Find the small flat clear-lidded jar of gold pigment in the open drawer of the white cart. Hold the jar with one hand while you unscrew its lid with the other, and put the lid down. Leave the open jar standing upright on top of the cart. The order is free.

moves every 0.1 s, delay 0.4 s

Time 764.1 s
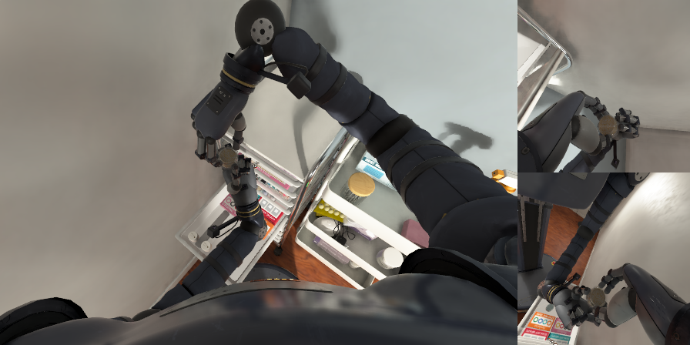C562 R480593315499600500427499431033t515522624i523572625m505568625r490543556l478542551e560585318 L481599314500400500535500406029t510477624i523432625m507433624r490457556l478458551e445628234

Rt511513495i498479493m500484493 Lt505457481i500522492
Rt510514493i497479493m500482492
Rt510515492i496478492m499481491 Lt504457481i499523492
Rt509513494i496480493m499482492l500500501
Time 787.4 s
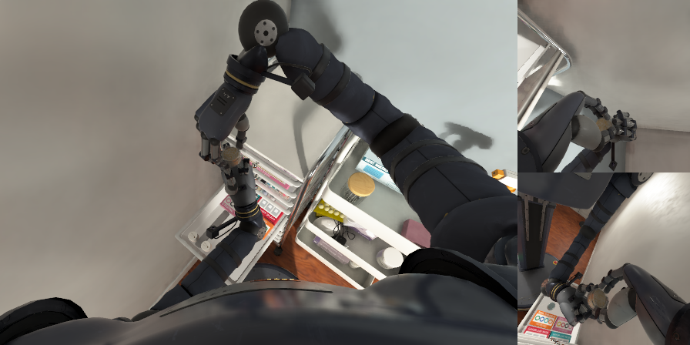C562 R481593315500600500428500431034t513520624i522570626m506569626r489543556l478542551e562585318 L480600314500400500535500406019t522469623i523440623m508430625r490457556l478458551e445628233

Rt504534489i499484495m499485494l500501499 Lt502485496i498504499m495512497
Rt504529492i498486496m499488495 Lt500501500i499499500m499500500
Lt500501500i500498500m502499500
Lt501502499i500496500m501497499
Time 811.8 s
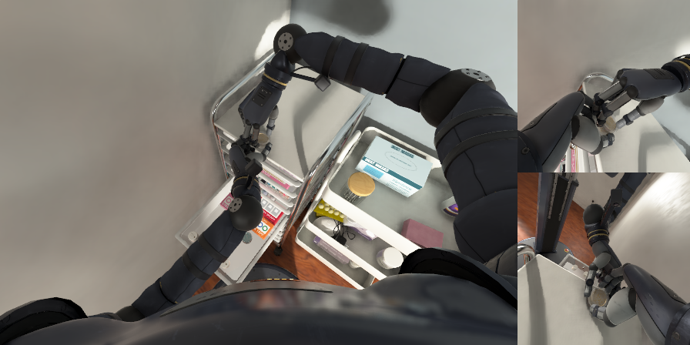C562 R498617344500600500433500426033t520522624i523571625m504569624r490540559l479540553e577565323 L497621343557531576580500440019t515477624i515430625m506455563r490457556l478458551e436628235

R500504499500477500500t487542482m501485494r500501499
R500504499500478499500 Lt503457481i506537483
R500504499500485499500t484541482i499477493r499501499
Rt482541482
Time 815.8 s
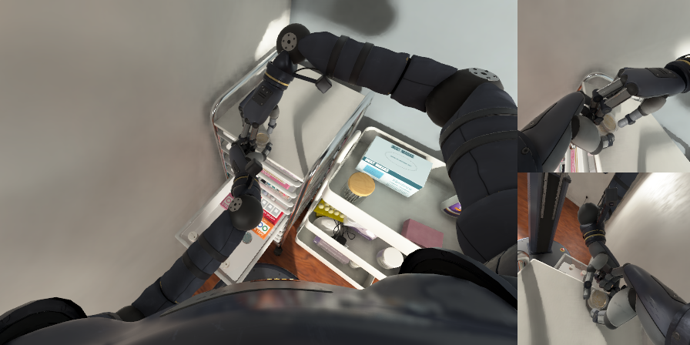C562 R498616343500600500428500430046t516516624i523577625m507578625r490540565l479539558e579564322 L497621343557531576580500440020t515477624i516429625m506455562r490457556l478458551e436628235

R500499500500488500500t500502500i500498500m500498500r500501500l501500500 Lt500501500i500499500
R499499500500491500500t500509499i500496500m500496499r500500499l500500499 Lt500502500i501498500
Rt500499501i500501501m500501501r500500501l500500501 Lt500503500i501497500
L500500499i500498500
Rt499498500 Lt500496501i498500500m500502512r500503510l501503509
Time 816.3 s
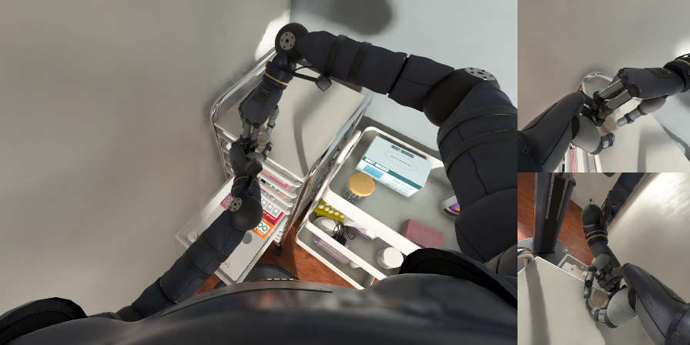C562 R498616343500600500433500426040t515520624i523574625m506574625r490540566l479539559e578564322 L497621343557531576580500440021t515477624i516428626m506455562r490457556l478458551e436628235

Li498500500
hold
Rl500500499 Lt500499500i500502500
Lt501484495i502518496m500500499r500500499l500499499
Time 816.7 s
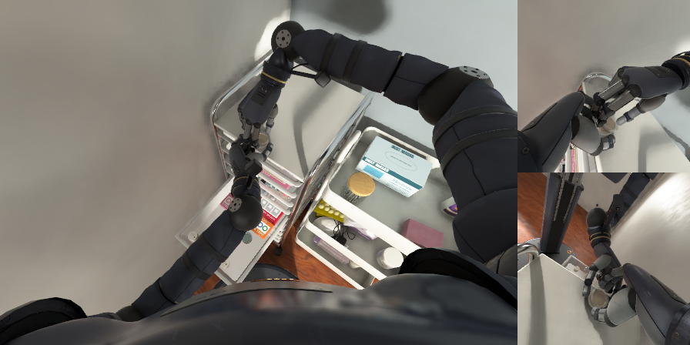C562 R498616343500600500437500422041t515519625i523575626m507575625r490540566l479539560e576564323 L497621342557531576580500440025t515480624i517425626m506455562r490457556l478458551e436628235

Lt503468488i505533489m500500497r500500497l500500498
Lt505459481i507542482m500500497l501500497
Lt505460482i505541482m500500497r500500497l501500497
R500500499500501500500 Lm500500497r500500497
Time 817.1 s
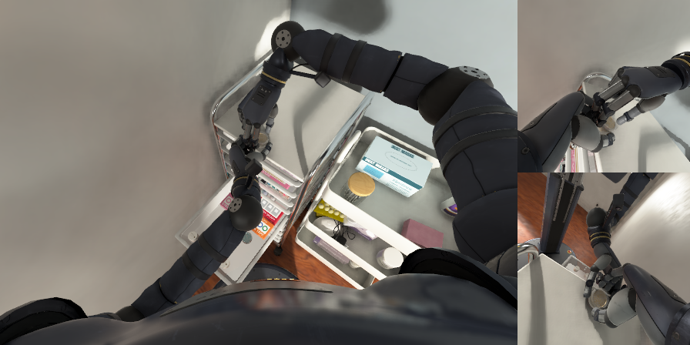C562 R498616343500600500437500422041t515519624i523575626m507575626r490540566l478539560e576564323 L497621342557531576580500440020t515476625i515426626m506457574r490460566l479461560e436628235

R500500500500508500500 Lm500500497r500500497l500500498
R501501500500515500500e515498495 Lm500500497r500500497l500500498
R501501499500519500500
R500501500500519500500 Lm500500497r500499497l500499498
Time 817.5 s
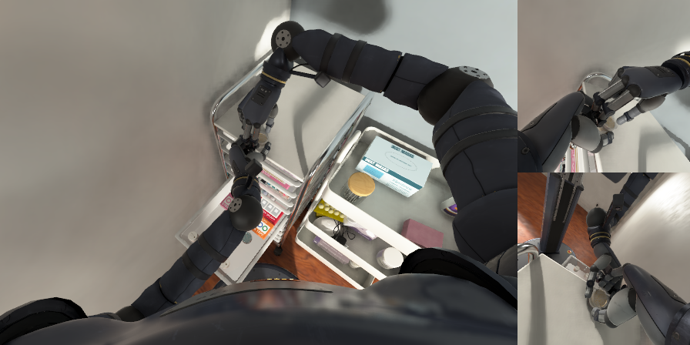C562 R498616343500600500437500422042t515519624i523575626m506575626r490540566l478539559e576564323 L497621342557531576580500440016t515473624i515427625m506457570r490460562l479461556e436628235

R500501500500512500500
hold
Rm500499499 Lm500499498r500499499l500499499
Rt500504500i500495499m500495499
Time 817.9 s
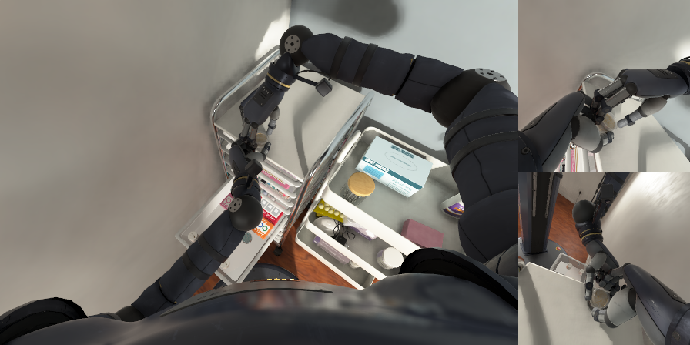C562 R498617343500600500423500436042t515519624i523575626m506576626r490540566l478539559e581564321 L497621342557531576580500440016t515473624i516427625m506457567r490460559l479461554e436628235

Rt500505500i500494500m500499500
Rt500505500i500498500 Lm500499500r499499499l500499499
Rt501508499i500497499m500496499r500500499
Rt502524493i499488497m499487496r500500497l501500498
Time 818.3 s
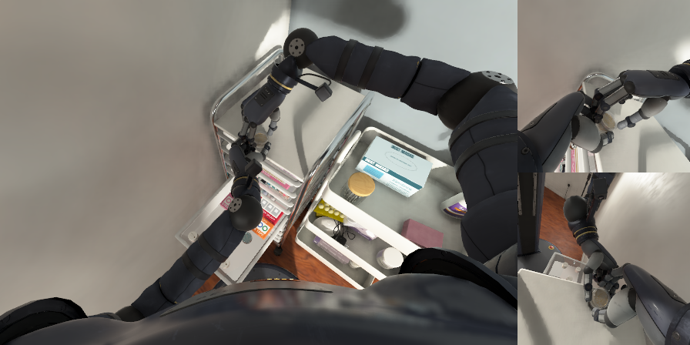C562 R498617343500600500417500444042t515519624i523575626m507576626r490540566l478539559e583564320 L497621342557531576580500440017t515473624i516427625m506456564r490459557l479460552e436627235

Rt504538485i498480494m499480492
Rt504540483i497478494m499479492r500500497l501501497
Rt504540483i497477493m499477491r500500497
Rr500500497l500500498
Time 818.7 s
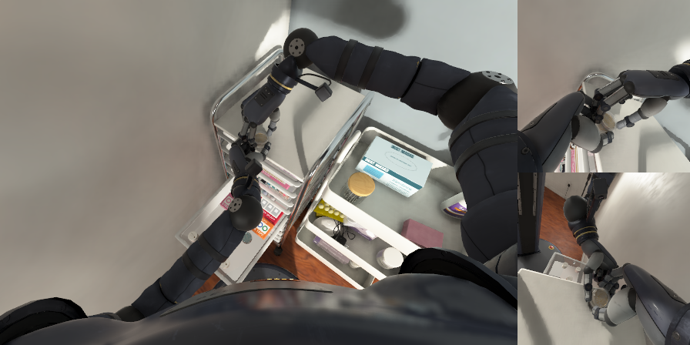C562 R498617343500600500417500444037t515522625i524573625m507574625r490540566l478539559e583564320 L497621342557531576580500440017t515473624i516427625m506455563r490458556l478458551e436627235

Rr500500497l500500498
Rr500500497l500500498
hold
Rr500501497l500501498
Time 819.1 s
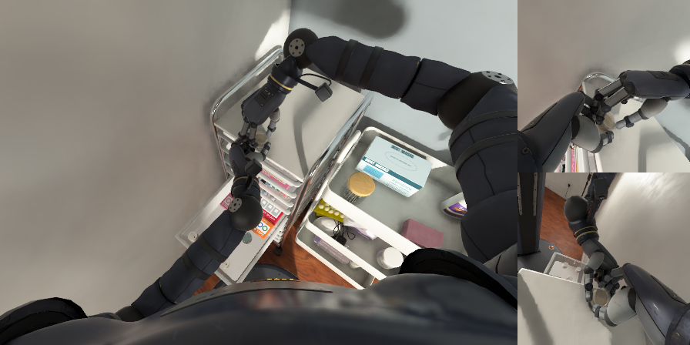C562 R498617343500600500417500444033t515524624i525571625m505573625r490540562l479540556e583564320 L497621342557531576580500440017t515473624i516427625m506455563r490458556l478458551e436627235

hold
hold
Rt501522494i498489498m501488497
Rt500501500i500499500m500499500r500499501l500499501
Rt500499500i500501500m500501500
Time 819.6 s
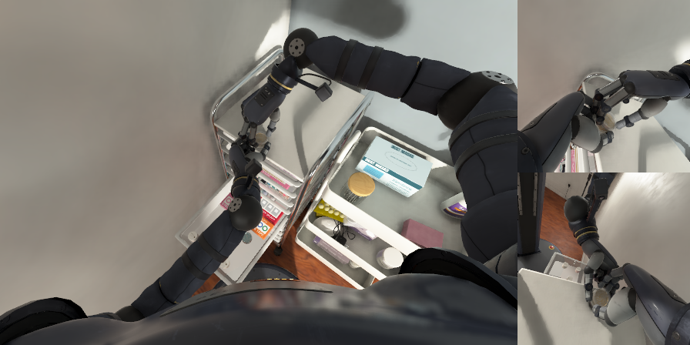C562 R498617343500600500417500444033t515524624i525571625m505573625r490540558l478540553e583564320 L497621342557531576580500440017t515473624i516427625m506455563r490458556l478458551e436628235

Rt500498500i500502500m499502500r500500501l500500501
Rt500498500i500503500m499504500
Rt500493500i500505500m500506500r500500502l501500502
Rt500495500i499504500m501506500r500500504l500500503
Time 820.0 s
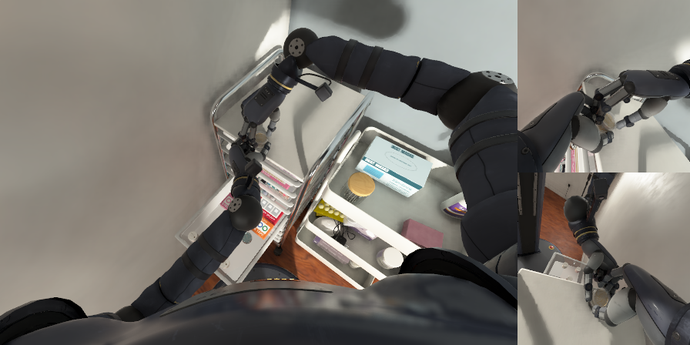C562 R498617343500600500417500444036t515522625i525572626m505574625r490540558l478540553e583564320 L497621342557531576580500440017t515473624i516427625m506455563r490458556l478458551e436628235

Rt500497500i499502500m501506500r500500504
R498500500500497500500t500501500m501506500r500500502l500500503 Lt506462483r500499500
R497499500500491500500i499500500r500500502
R496499500500491500500m501505500r500500502
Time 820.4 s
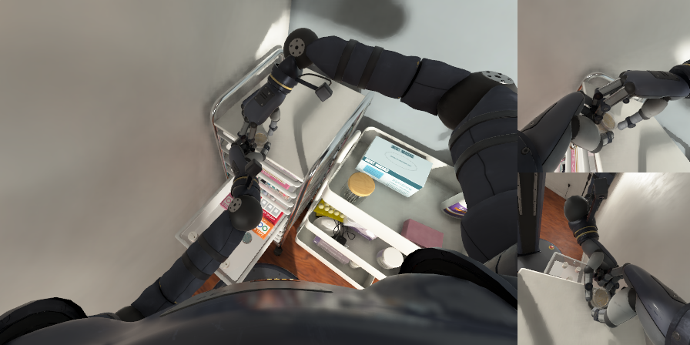C562 R498617343500600500417500444045t515517625i525576626m505577625r490540560l478540554e583564320 L497621342557531576580500440017t515473624i516427625m506455563r490458556l478458551e436627235

R497500500500498500500r500500502l500500501
R499500499500504500500t500505500i500495500m500497501r500500502l501499502
R500500499500507500500m499496501
R500500499500507500500t500505500i500495500m499495500
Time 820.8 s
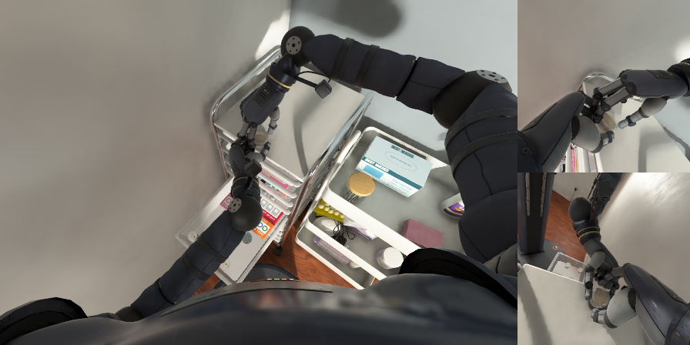C562 R497617344500600500422500438047t515517625i524577625m506580625r490540563l478540558e581564321 L497621342557531576580500440017t516473624i516427625m506455563r490457556l478458551e436627235

R499500500t500499500i500499500m499494500
Rm499494500 L500499500
Rm499495500
Rt500502500i500499500m500499500
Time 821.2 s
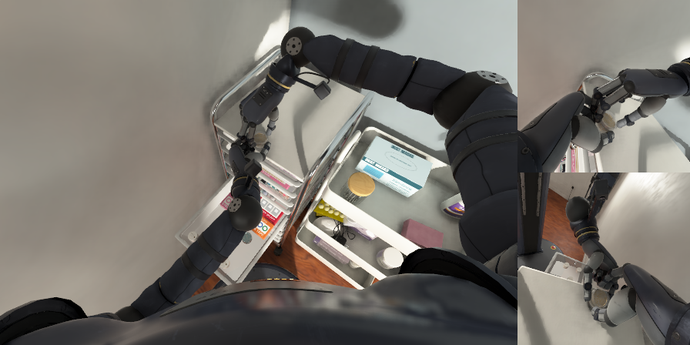C562 R497617343500600500418500442041t515520625i523574626m507578626r490540566l479539559e582565321 L497621342557531576580500440017t516473624i516427625m506455563r490457556l478458551e436628235

Rt501519496i499491498m499493497r500500499l500500499
Rt503534489i499483495m499486494r500500497l500500497
Rt504543482i498478493m499480491
Rt504542483m499480492r500500497l501500497
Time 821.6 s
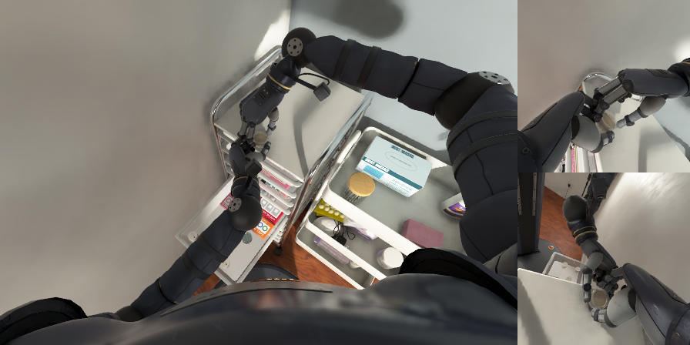C562 R497617343500600500417500444040t515518625i523573626m507572626r490540566l479539560e583565320 L497621342558531576580500440017t516473624i516427625m506455563r490457556l478458551e436627235

R500501500500499500500i497478493m499479492r500500497
R500503500500496500500r500500497l501501498
R499504500500490500500r500500497l500500498
R499504500500484500500e484498507
R499504500500481499500t502542482r500501498l500500498
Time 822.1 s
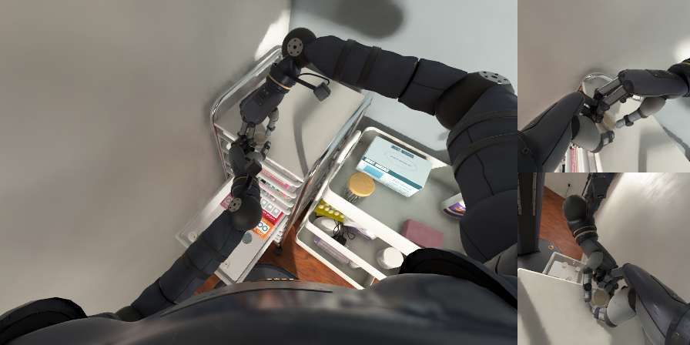C562 R497617343500600500417500444034t516522624i524571625m506571625r490540562l479539556e582565320 L497621342557531576580500440017t516473624i516427625m506455563r490457556l478458551e436627235

R499503501500479499500
R499503501500479500500
R499504500500479500500t500542482r499501498l500501499
R499503500500479499500
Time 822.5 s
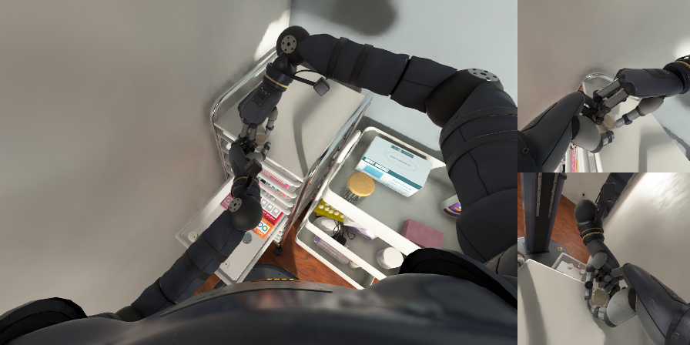C562 R497617344499600500428500430034t518522624i524571625m506571625r491540559l479539554e579565322 L497621343557531576580500440017t516473624i515427625m506455563r490457556l478458551e436628235

R498503500500479499500
R498504500500479500500r500502499l500501499
R498504500500479500500e480496504
R498503500500483500500
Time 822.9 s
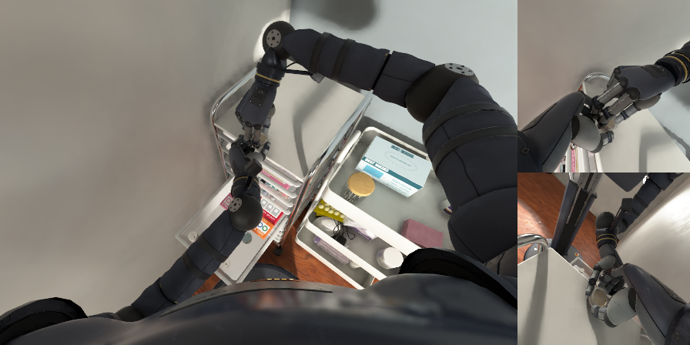C562 R497617344500600500453500412034t517522624i524571625m506571625r490541557l479540552e571564324 L497621343557531576580500440017t516473624i515426625m506455563r490457556l478458551e436628235

Li506543481
hold
R499504500500499499500t499542482
hold
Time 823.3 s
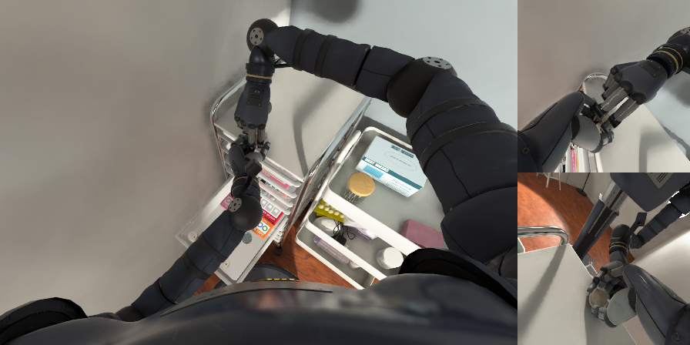C562 R496617344500600500482500402034t517522624i524571625m506571625r490543556l478542551e562563326 L497621343557531576580500440017t516473624i515426625m506455563r490457556l478458551e436628235

hold
R501502499t498522494i499488498m500490497
R502500499t501500500i500499500m500499500
R502499499500502500500t500499500i500502500m500501500
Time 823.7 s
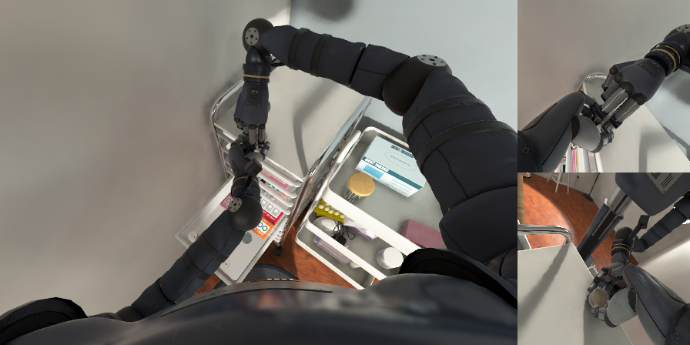C562 R496617344500600500486500401034t517522624i524571625m506571625r490543556l478542551e560562327 L497621343557531576580500440017t516472624i516426625m506455563r490457556l478458551e436628235

R502499499500508500500t500498500i500503500m500503500
R501500499500524500500t500498500i500504500m500504500
R500500499500540500500e536504492
R500500500500547501500
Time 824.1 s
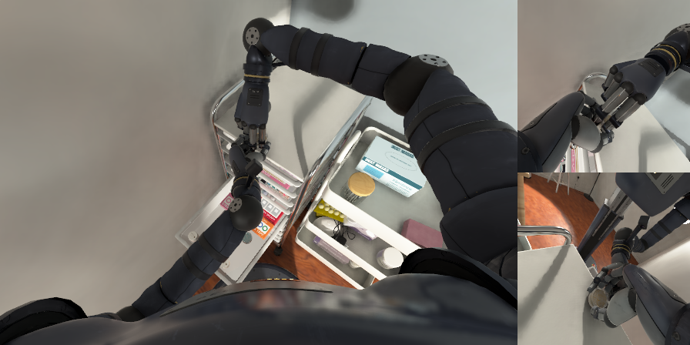C562 R497617343500600500486500401036t517520624i523571625m506571625r490543556l478542551e561562327 L497621342557531576580500440017t516472624i516426625m506455563r490457556l478458551e436628235

R501500500500544501500i500499500
R500500500500527501500m499502500
R499499500500510501500i500499500
hold
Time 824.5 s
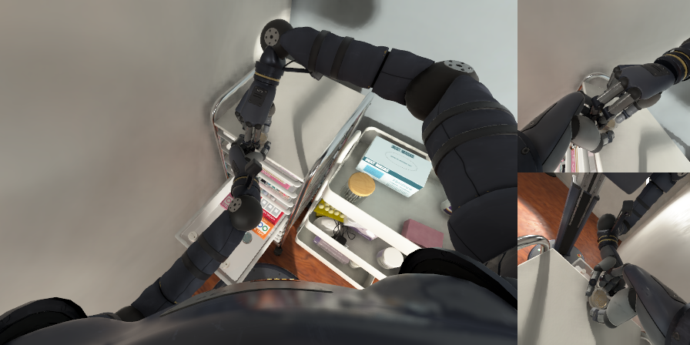C562 R497617343501600500445501417043t517517625i523575625m506574625r490543556l478542551e570563325 L497621342557531576580500440017t516473624i516426625m506455563r490457556l478458551e436627235

R499500501500500500500t498505500i500496500m501497501r500497510l501497509
R500500500
Rt498505500i500496500m500496500
Rt499500500i500501500m500495500
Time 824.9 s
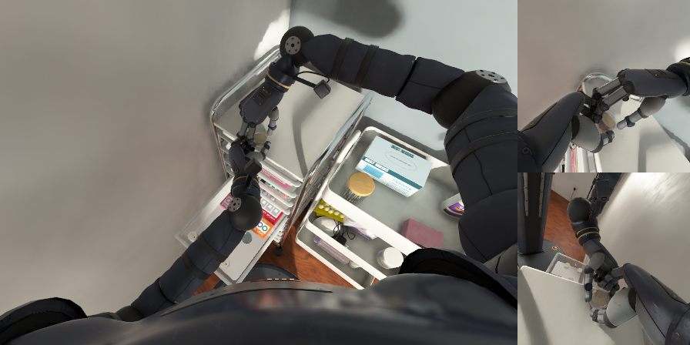C562 R497616343500600500420500440043t517517625i523574625m506575625r490543556l478542551e581565321 L497621343557531576580500440017t516473624i516426625m506455563r490457556l478458551e436627235

Rt499506499i500498500m500498499
Rt500515497i499494499m500495498r500501498l500501498
Rt500518496i499492498m500494497r500500497l501500497
Rr500500497l501500497
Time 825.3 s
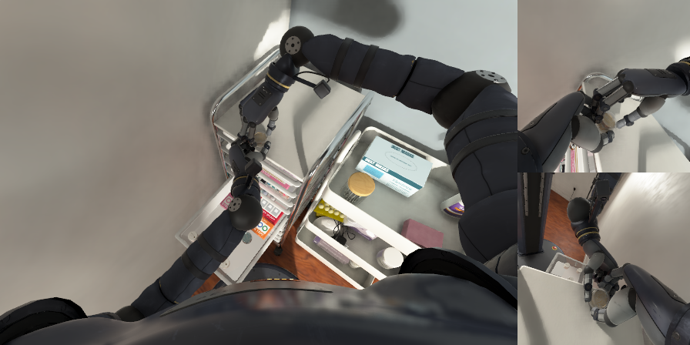C562 R497616343500600500420500440038t516519625i524571625m506573626r490540565l479539559e581565321 L497621342557531576580500440017t516473624i516426625m506455563r490457556l478458551e436627235

R500500500500496500500t501516497i499492498m500492498r500500497l501500497
R500500500500478500500r500500497e479496509
R500500500500458500500r500500497l500500498
R499500500500449500500t500518496i499491498r500500497l500500498
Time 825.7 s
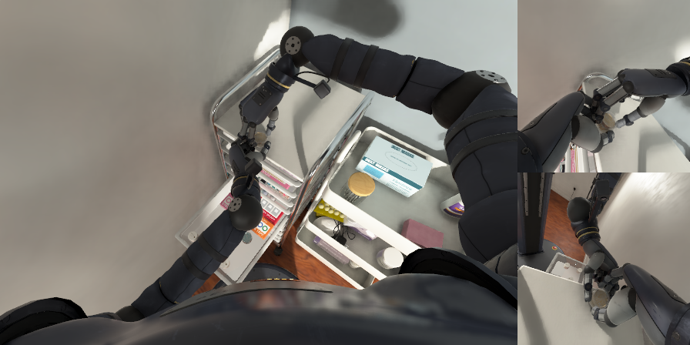C562 R497617343500600500420500440036t516520624i524571625m507572625r490540563l479539557e581565321 L497621342557531576580500440017t516473624i516426625m506455563r490457556l478458551e436627235

R499499500500450499500t500515497i499493499m500493498
R500499499500469499500t500505499i500498499m500498499r500500501l501500500e471492507 Lt503463483
R500499499500489499500t500499500i500501500m500501500l500500502
Rt499498500i501502500m500503500
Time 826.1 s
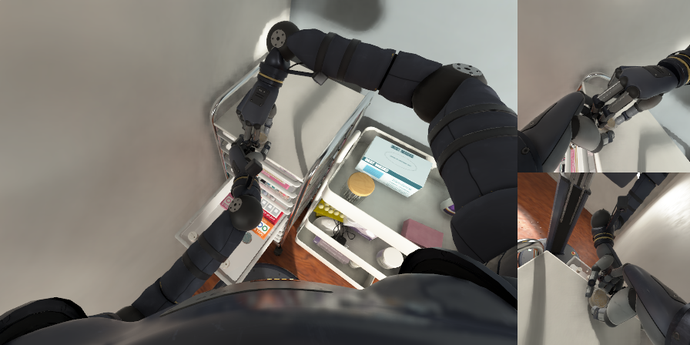C562 R497617343499600500452500412036t517520624i524571625m507572625r490540560l479539554e573564324 L497621342557531576580500440017t517473624i516426625m506455563r490457556l478458551e436627235

R502500500500503500500l500500501
R501500500500522500500
R500500500500542500500t499500500
R500500500500551500500e545505488
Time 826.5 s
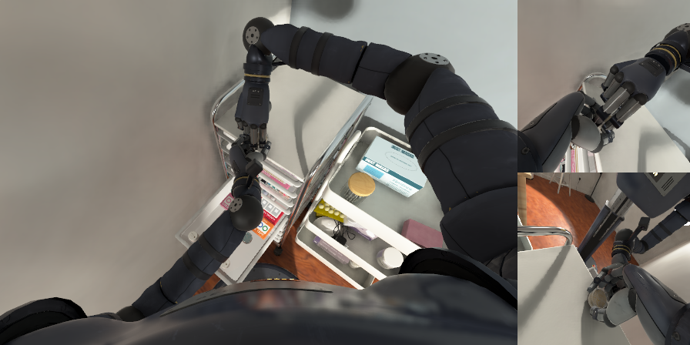C562 R497616343500600500487500401038t519519625i523572625m506572625r490540560l479539554e561562327 L497621342557531576580500440017t517473624i516426625m506455563r490457556l478458551e437628235

R501500500500549501500
R500500499500531501500
hold
hold
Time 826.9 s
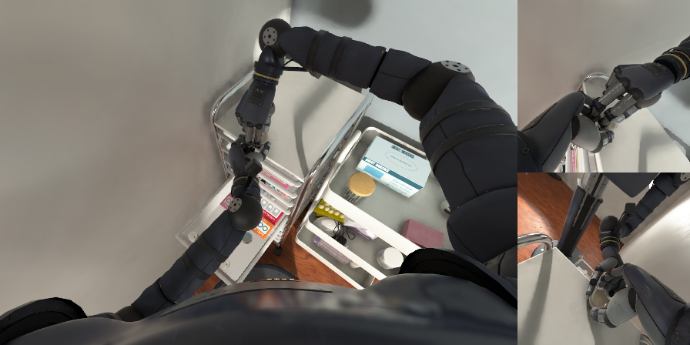C562 R497617343501600500456500410041t517518625i524573625m507574625r490540560l479539555e569563325 L497621342557531576580500440017t516473624i516426625m506455563r490457556l478458551e436627235

Rt498505500i500496500m500496500r500500506l500500504
Rt498506500
Rt499501500i500495500m500495500
Rt500506499i499498500m500498500r500500501
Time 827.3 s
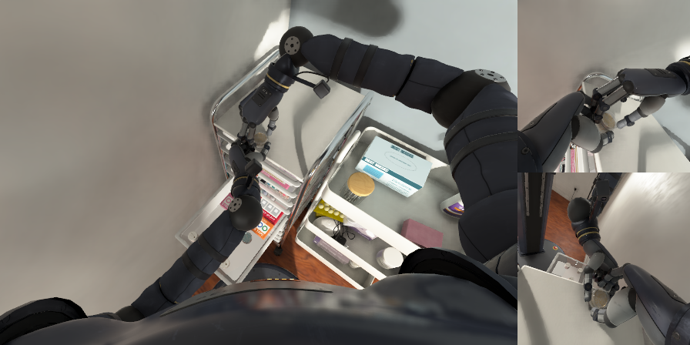C562 R497617343500600500420500439041t517518625i524573625m507575625r490540560l479539555e581564321 L497621342557531576580500440017t515473624i516426625m506455563r490457556l478458551e436628235

Rt500515497i499495499m499495498r500500498l500500498
Rt501523495i498492498m499492497r500500497l501500497
R500499500500497500500t501523494i499490497m500490496r500500497
R500500500500478500500t501523494i499488497m500489497r500500497l501501497
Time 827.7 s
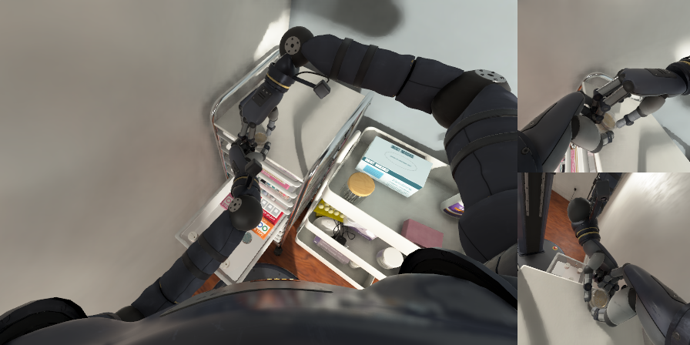C562 R497617343500600500420500439038t516519625i524571626m507572626r490540566l479539559e581564321 L497621342557531576580500440017t515473624i516426625m506455563r490457556l478458551e436627235

R500500500500458500500r500500497e463496513
R499500500500449500500r500500497l500500498
R498499500500450499500r500500497l500500498
R499499499500469499500
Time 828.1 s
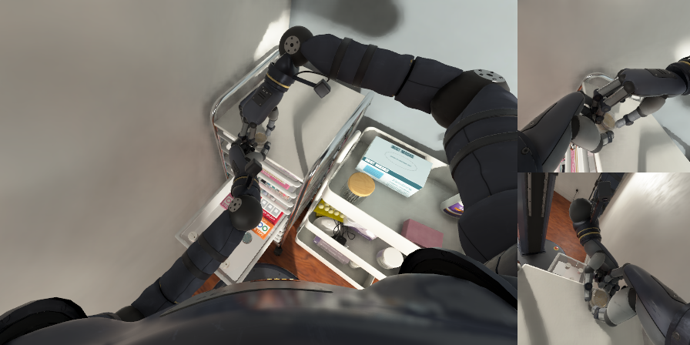C562 R497617343500600500424500435035t516522624i524571625m506572625r491540563l479539556e581564321 L497621342557531576580500440017t516473624i516426625m506455563r490457556l478458551e436627235

R501499499500489500500r499501498l500501498
hold
hold
Rt498517496i499491498m500492497r500501499
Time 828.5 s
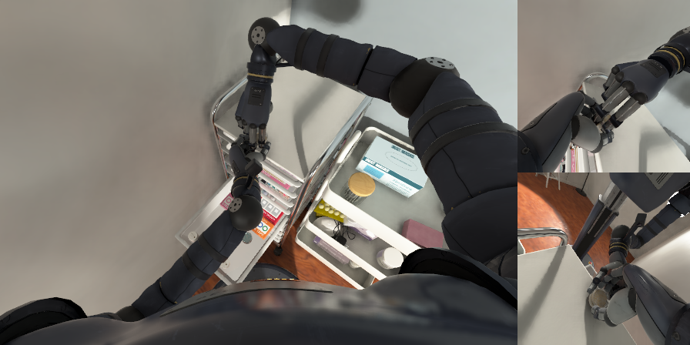C562 R497616343500600500484500401035t517521625i524571625m506572625r491540559l479540553e564563326 L497621342557531576580500440017t516473624i516426625m506455563r490457556l478458551e437628235

R499500500500499499500t499506499i500497499m500497499r501500500
Rt500499500i500501500m500501500r500500501
Rt500498500i500502500m500502500
Rt500498500i500503500m500503500
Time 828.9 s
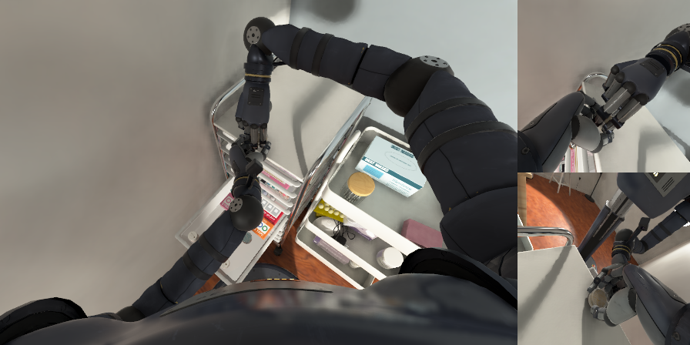C562 R497616343499600500487500401035t518521625i523571625m506571625r490541558l479541552e561563326 L497621342557531576580500440017t516473624i516426625m506455563r490457556l478458551e436628235

hold
R500500499500503500500i501502500
R500500499500522500500i501503501e520500497
R500500500500543500500
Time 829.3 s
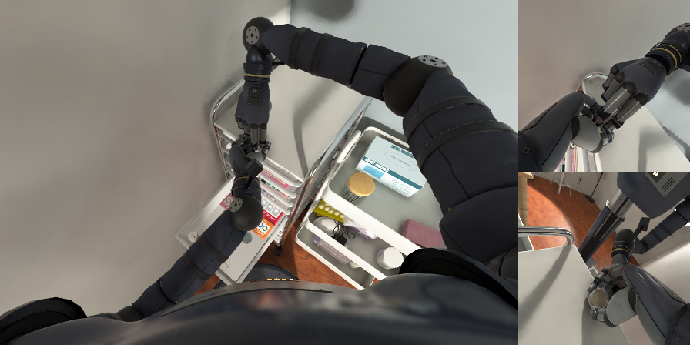C562 R497616343500600500488500401039t518518625i523572625m506573625r490541558l479541552e561562326 L497621342557531576580500440017t516473624i516426625m506455563r490457556l478458551e436628235

R501500500500552500500i501503500
R501500500500550501500i500500499e547502485
R499499499500531501500i500499500
R498499500500511501500
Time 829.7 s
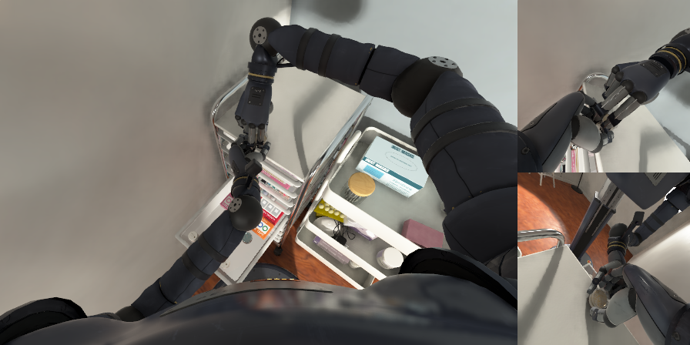C562 R497617343501600500465500406042t518518625i523574625m506574625r490541558l479541552e565563326 L497621342557531576580500440017t515473624i516426625m506455563r490457556l478458551e436628235

Rl500500501
Rt497505500i500496500m500496500r500499508l500498508 Lt505463484i506543481
Rt497506500i500495500m500495500
Rt497501500i500495500m500495500
